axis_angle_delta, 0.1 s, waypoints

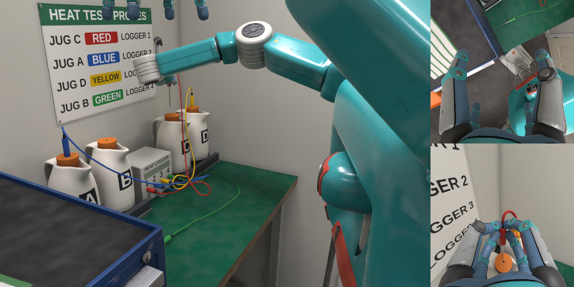R 595 -609 368, 7 -98 -18, -73 7 -68, 12, tips 0 -10 122, 11 0 122, 0 16 122, -14 0 123. L 418 -37 543, 0 0 -100, 0 -100 0, 126, tips 0 73 123, 73 0 123, 0 -73 123, -73 0 123. Base. Camera 230 468 532, 18 -92 -34, -98 -19 0

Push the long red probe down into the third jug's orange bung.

right position: -0.5 0.1 -1.1; rotation: 0.85 -0.46 -0.26 0.2; gripper: 0.0; thumb: 0.0 0.9 -0.5; index: -1.2 0.0 -0.7; middle: 0.0 -1.4 -0.7; ring: 1.4 0.0 -0.7
left position: 0.0 0.0 0.0; rotation: 1.00 0.05 -0.02 0.1
base: -0.1 0.0 0.0
